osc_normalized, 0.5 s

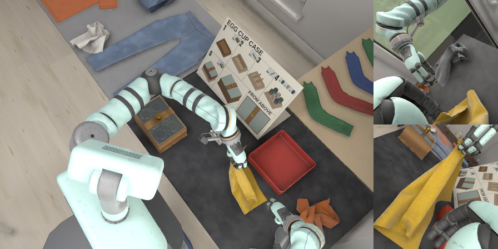R 473 -228 110, 4 9 -99, 25 96 10, 24, tips 13 21 104, 18 57 106, 4 58 105. L 452 -30 194, 1 0 -100, -9 100 0, 1, tips 13 -34 103, 17 -48 104, 3 -48 104. Base. Camera 122 -228 1228, 24 36 -90, 82 -57 0

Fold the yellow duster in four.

[-0.164, 0.029, 0.039, 0.129, -0.035, -0.224, 0.08, -0.001, -0.060, 0.000, 0.000, 0.060, 0.001, 0.000, 0.060, 0.000, -0.085, 0.029, 0.356, 0.008, 0.005, -0.047, 1.00, 0.000, 0.000, 0.000, 0.000, 0.000, 0.000, 0.000, 0.000, 0.000, 0.000, 0.000, 0.000]
